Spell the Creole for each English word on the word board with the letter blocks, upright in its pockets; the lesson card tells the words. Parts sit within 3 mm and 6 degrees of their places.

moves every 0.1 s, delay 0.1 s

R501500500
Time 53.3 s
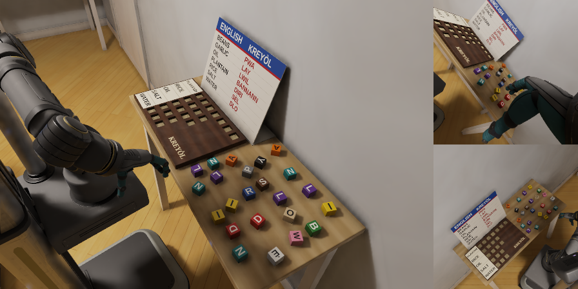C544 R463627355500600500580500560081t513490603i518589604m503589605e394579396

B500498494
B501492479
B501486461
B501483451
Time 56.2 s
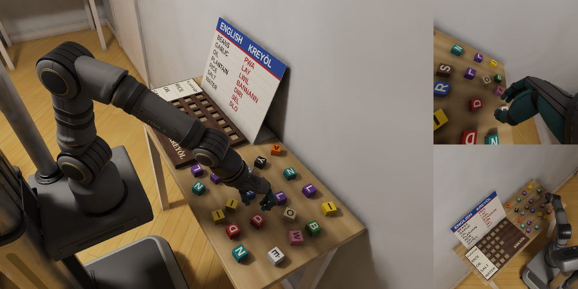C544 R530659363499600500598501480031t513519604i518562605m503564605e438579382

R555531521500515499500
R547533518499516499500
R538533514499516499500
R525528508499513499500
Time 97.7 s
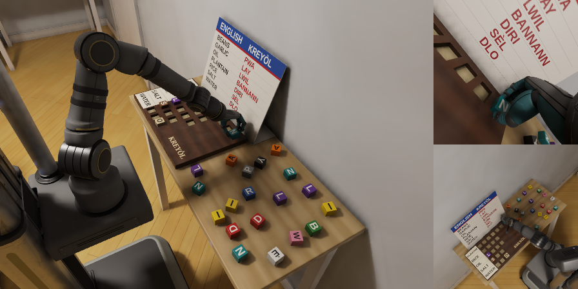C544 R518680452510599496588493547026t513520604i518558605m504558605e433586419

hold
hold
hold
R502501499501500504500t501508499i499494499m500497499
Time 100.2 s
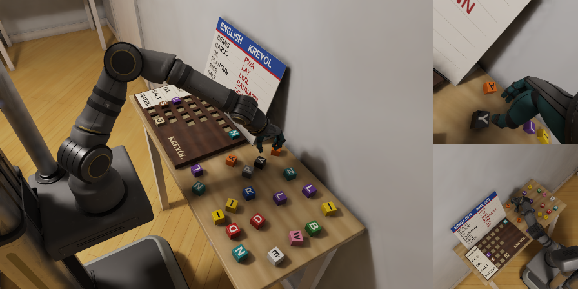C544 R547670419500600499593501536036t512515604i518564605m504564605e453594415

R541500453501505500500
R541500453500504500500
R541500453500505499500
R541501453500505499500
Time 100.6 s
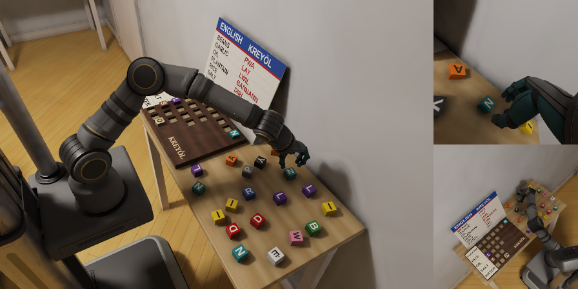C544 R562670401499600500595501531036t512515604i518564605m504564605e467603409

R541502453500505499500
R539505455500504499500
R534511460500504499500
R528516468501505499500
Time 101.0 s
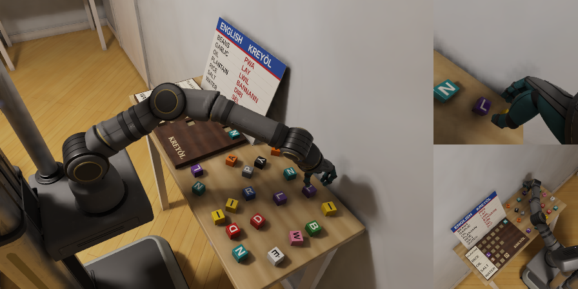C544 R576671384499600499597501525036t512515604i518564605m504564605e479616397

R519518479
R511517489500503499500
R505511496
R502506499
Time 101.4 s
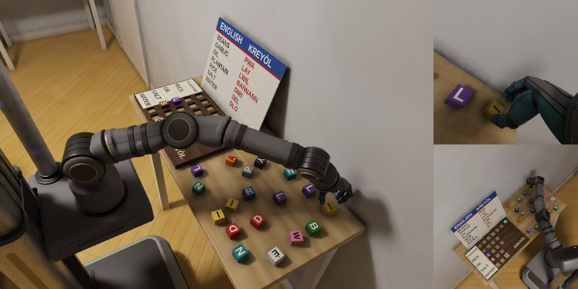C544 R582677377499600500598501521036t512515604i518564605m504564605e482625390

hold
hold
hold
hold
hold
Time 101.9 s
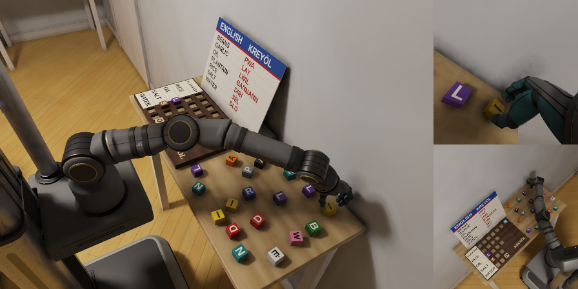C544 R583678377500600500598500520036t512515604i518564605m504564605e482625390

R499500500
hold
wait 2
R499508500t500503500i500497500m500497500
R499515500t500505500i500495500m500495500
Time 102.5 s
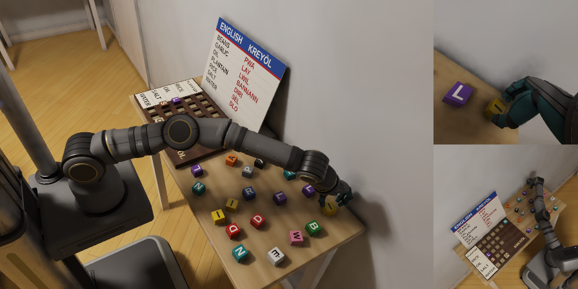C544 R582678377500600500598500520036t512515604i518564605m504564605e482625391

R499514500i500495500m500495500
Rt500504500i500495500m500495500
Rt500499500i500495500m500499500
Rt500501500i500498500
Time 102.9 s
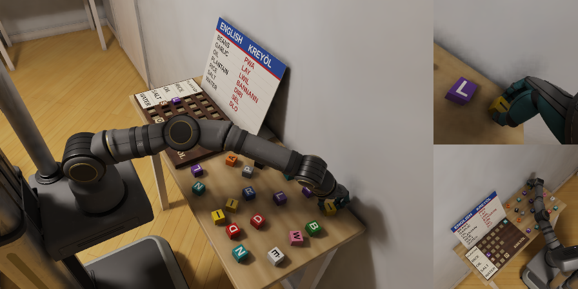C544 R582683377500600500598500520028t513519604i518559606m504559606e483626391

R500499499t501506499i499497499m500499499
R500495499t501512498i499495499m500497499
R500488500i500495498
R500480500t501511498i500493498m500495499
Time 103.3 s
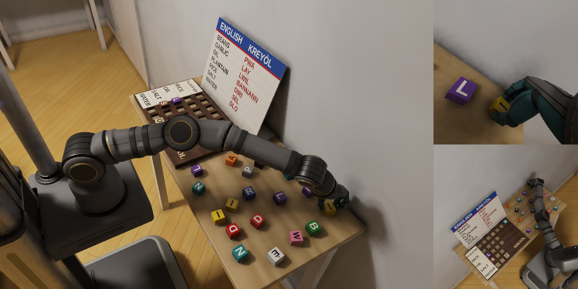C544 R582682377500600500598500520026t513520604i517558606m504558605e482626391

R500476501i500492498
R500476500
R500484500
hold
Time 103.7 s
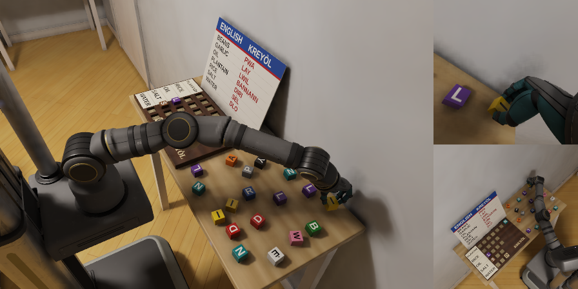C544 R582674377500600500598500520026t513520604i518558605m504558605e482623390

R500498500
hold
hold
R496494504501496501500
R491488509501491501500
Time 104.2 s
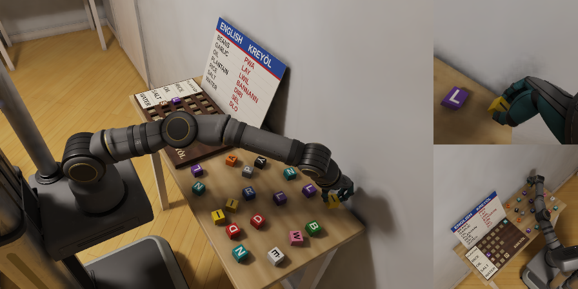C544 R582673377500600500598500521026t513520604i518558605m504558605e482623390

R479484519501485502500
R468486530501481503500
R459490539501479503500
R455494543502478503500e475462522
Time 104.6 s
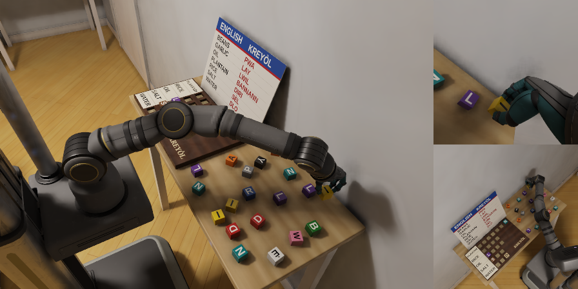C544 R574668385497600501592502539026t513519604i518558605m504558605e477612397

R453497544502478504500e474465518
R452499545502477504500
R453500545503477504500
R453500544503477504500
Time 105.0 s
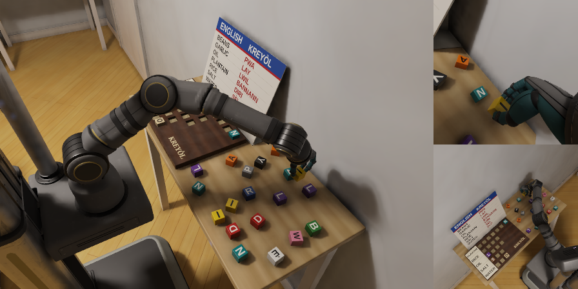C544 R557667401494600502578504563026t513519604i518558605m504558605e467600403

R454500544503477504500
R453500544503478504500
R453500544503478503500
R453499544504478503500t500511498i500493499
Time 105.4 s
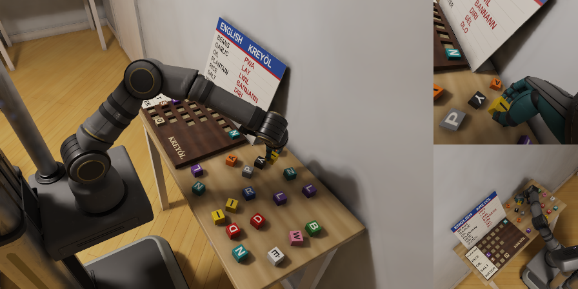C544 R540667417489599503557503582026t513519604i518558605m504558605e459593406

R454499544504477503500
R454500544504477503500
R454500544504477503500
R453500544505478503500
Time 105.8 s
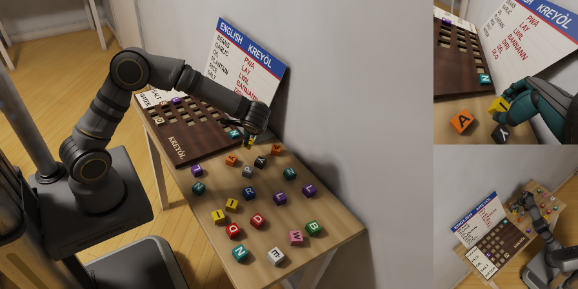C544 R523667433486599505532500595026t512519605i518557606m504558605e452589408

R453500544505478503500
R454500544505478503500
R454500543505478503500
R454500543506478503500
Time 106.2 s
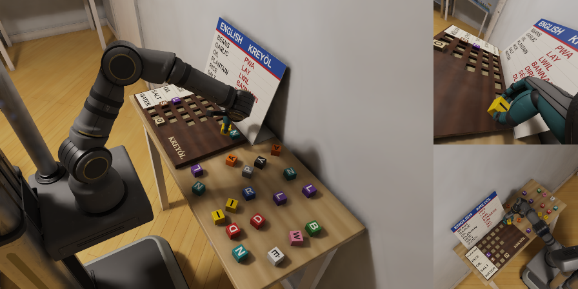C544 R506667450481598506504495600026t512519605i518557606m504558605e448587410

R454499543506479502500
R455500544506479502500
R454501543506478502500
R456503542506479502500
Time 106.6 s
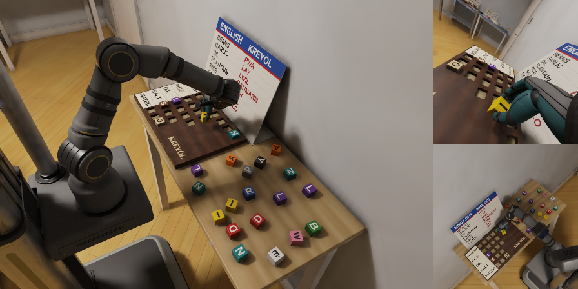C544 R489667466477597507478488597026t512519605i518557606m504558605e445588414

R460507538506481502500
R466511532505485502500
R479516520504490501500
R490516509
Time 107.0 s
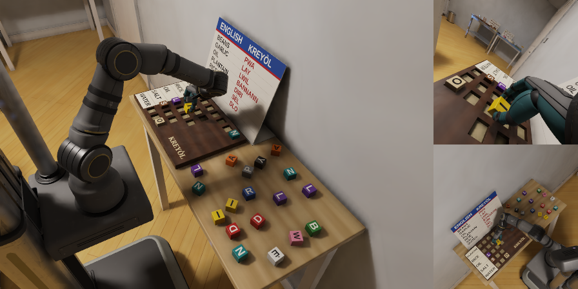C544 R475670480473596508456481588026t512519605i518557606m504558605e445591419

R498512502
R500506499
R501502499
Rt501512497m500496499
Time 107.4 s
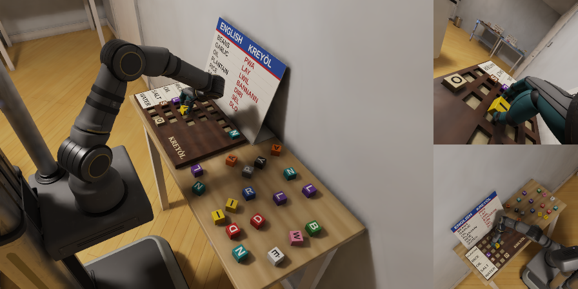C544 R473674481473596508454480587026t512519605i518557606m504558605e446592420

hold
hold
hold
hold
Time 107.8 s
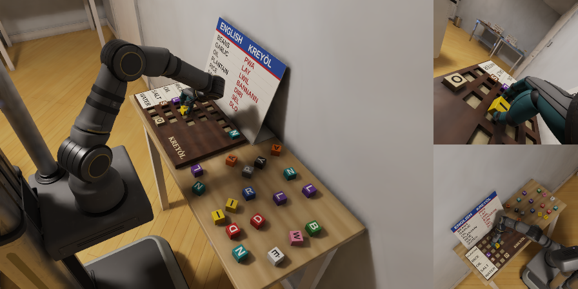C544 R474674481473596508455480587026t512520604i518558606m503558605e446592420

R501499499
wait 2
R501503498500501501500
R501506498499502502500
R502507498
R502505499
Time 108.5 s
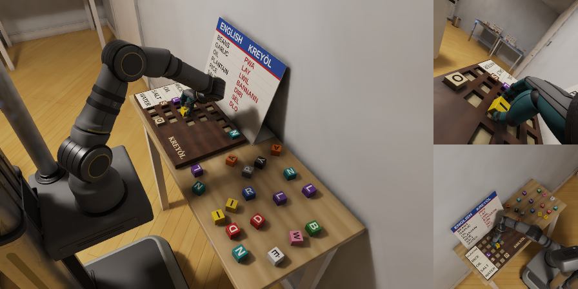C544 R474676481472596508456480588026t512520604i518558606m503558605e447593421

R503502499500500501500
R503501498500500500500
R502501499499500497500
R500503499498500493500
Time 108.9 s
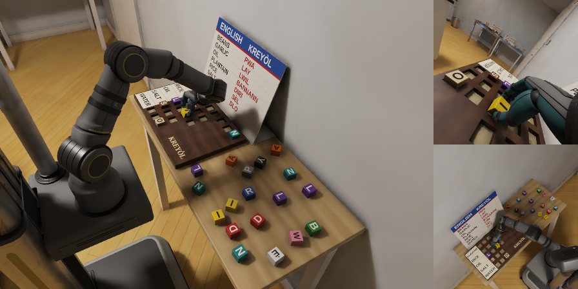C544 R475677480472596508456480588025t512520604i518558606m503558606e447594421

R496505500496500487500
R494506501495500483500
R496504501496500486500t502510498i499492498
hold
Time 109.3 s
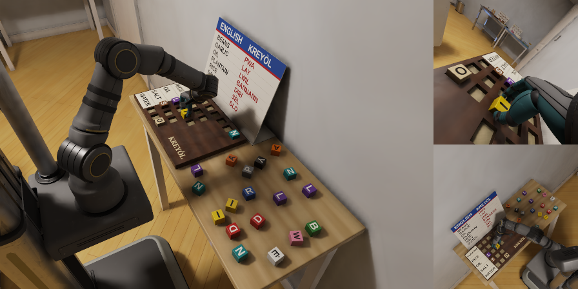C544 R473679481489599503454492588026t513520604i518558606m503559606e442590420

hold
hold
R499502499499500495500t501508499i499494499m500496499
R497503500498500491500t500503500i500498500m500499500
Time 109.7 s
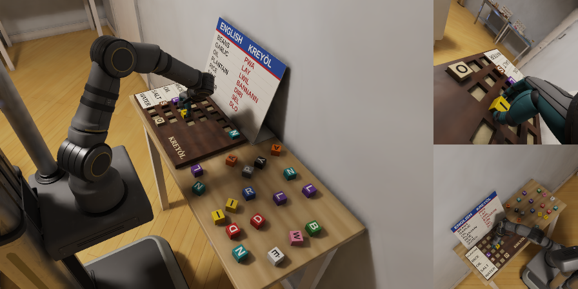C544 R473679481492600502454495588026t513520604i518558606m503559606e441589420

R497503500498500492500t500499500i500501500m500501500
Rt500499500i500501500
Rt500498500i500502500m500502500
R501500499t500498500i500502500m500503500
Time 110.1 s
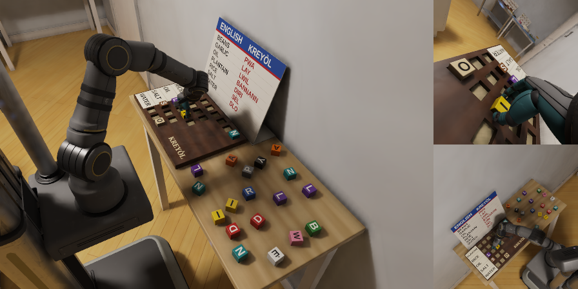C544 R473680481499600500453500589030t513518605i518560606m503560606e438588419

Rt500496500i500505500m500505500
R501498499t500497500m500503500
R501494499i500502500
R501488498
R503481494i500499499m500500499
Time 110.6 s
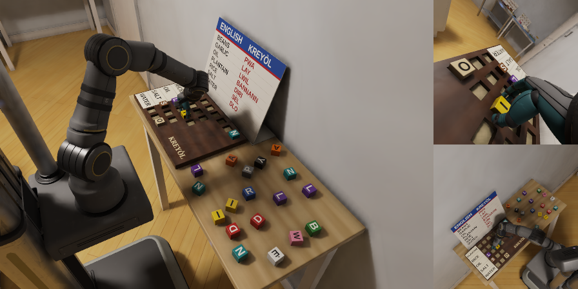C544 R473679481499600500454499589037t512515605i518564606m503564606e438587418

R508477487
R516479474500501500500
R524486461
R529492451
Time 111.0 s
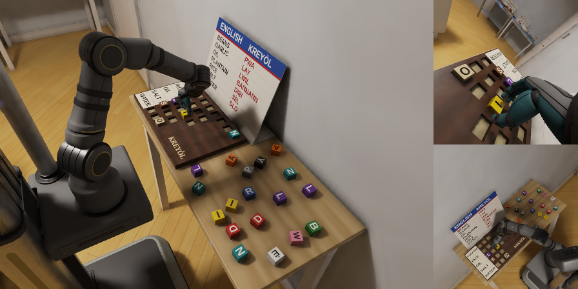C544 R476672475499600500454499589036t512515605i518563605m503564605e437584413

R533495446499501500500
R534497445
R534499444499501500500
R533500444500501500500
